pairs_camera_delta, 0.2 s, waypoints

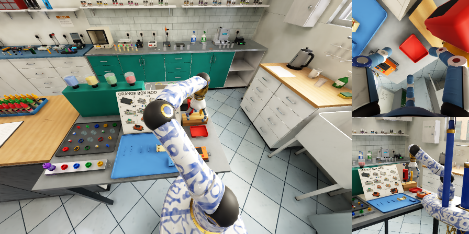R 127 -6 751, 0 68 74, 92 -29 26, 88, tips 0 -52 147, 45 26 147, -45 26 147. Base. Camera 716, 0 -68 -73

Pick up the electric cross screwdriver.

position x=-2 y=-14 z=+15 rotation rx=-0.1 ry=+9.2 rz=+9.9 grip=+1 thumb thumb_x=+0 thumb_y=+0 thumb_z=+0 index index_x=+0 index_y=+0 index_z=+0 middle middle_x=+0 middle_y=+0 middle_z=+0 | base forward=+0 left=+0 turn_left=+0.0
